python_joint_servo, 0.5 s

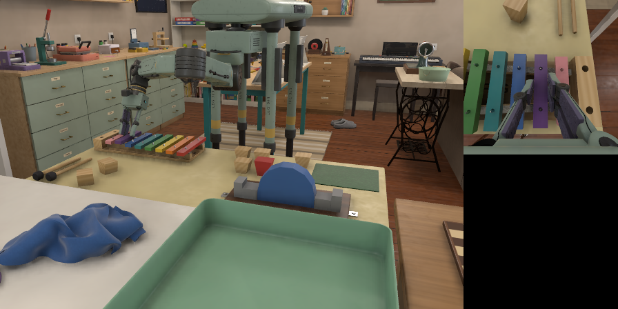R joints -19 104 89 136 104 100 -129, 564 -228 69, 51 10 -85, 20 -98 0, 25. Torso joints 576. Base. Camera 1542 820 471, -80 -49 -34, -52 86 0
arm.servo_j([-0.329, 1.815, 1.559, 2.380, 1.821, 1.748, -2.243])
arm.gripper.move(0.025)
torso.move(0.576)
base.move(0.000, 0.000, 0.000)

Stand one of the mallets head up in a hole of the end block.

arm.servo_j([-0.325, 1.808, 1.576, 2.384, 1.837, 1.744, -2.252])
arm.gripper.move(0.040)
